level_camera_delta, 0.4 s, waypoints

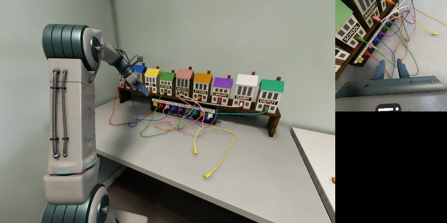R -107 243 741, 61 79 9, 14 0 -99, 31. Base. Camera 430, 0 43 90, 100 -1 0

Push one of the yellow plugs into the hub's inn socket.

R569524419500551502500 B500500500
